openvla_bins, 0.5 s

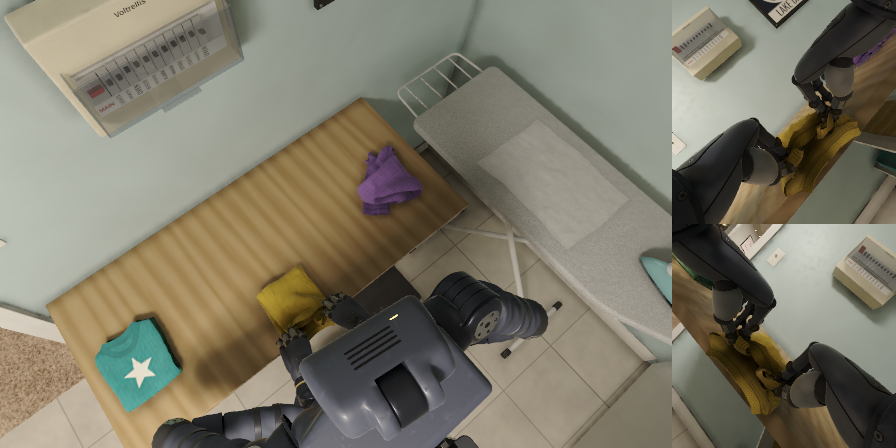R -23 235 1236, -47 -8 88, -71 -55 -43, 0, tips 14 40 125, 24 51 126, 4 52 126, -13 47 121, -28 49 109. L -107 297 1209, -30 -21 93, 18 95 27, 0, tips 15 -40 125, 22 -52 126, 4 -51 126, -13 -47 122, -28 -49 109. Base. Camera 1266, 0 -38 -92

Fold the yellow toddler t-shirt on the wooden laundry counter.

130 128 122 127 129 128 188 127 85 132 128 166 130 128 161 129 128 160 128 129 159 128 131 128 122 126 129 128 179 127 169 132 128 91 131 128 95 130 129 98 128 128 97 128 128 128 128
